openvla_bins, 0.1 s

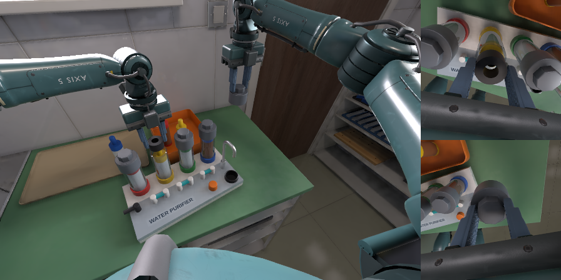R 90 -172 566, -1 73 68, 89 -31 34, 36. L -158 0 508, 0 73 69, 84 -37 39, 42. Base. Camera 1360, 0 -73 -68

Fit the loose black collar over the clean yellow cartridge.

128 128 128 128 128 128 61 128 132 132 128 128 128 84 128 128 128
